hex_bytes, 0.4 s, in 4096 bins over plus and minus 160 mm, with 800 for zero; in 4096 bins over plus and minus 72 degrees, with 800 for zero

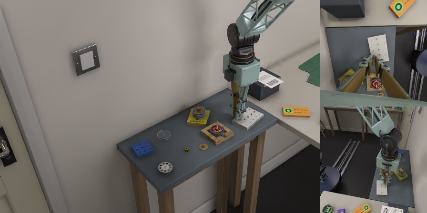R 242 946 1197, 0 100 0, 45 0 -90, 12. Camera 990, -4 60 80, 100 7 0

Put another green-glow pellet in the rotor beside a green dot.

8007FF860800800800EE8
